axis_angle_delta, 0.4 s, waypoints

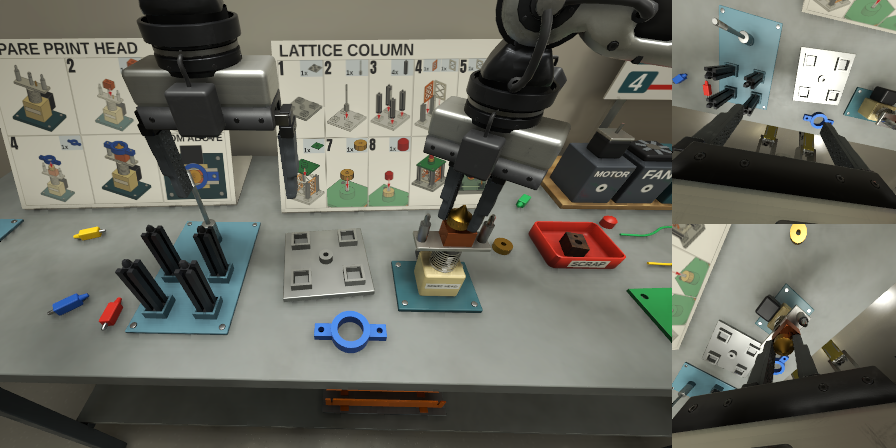R 401 -108 151, 0 0 -100, -51 -86 0, 26. L 368 148 195, 0 0 -100, 10 -99 0, 108. Base. Head 7 43. Camera 121 10 384, 72 9 -69, 12 -99 0

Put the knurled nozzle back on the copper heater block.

right position: 0.0 0.0 -0.3; rotation: 0.00 0.00 -1.00 55.8; gripper: 0.0
left position: 0.0 0.0 0.0
base: 0.0 0.0 0.0
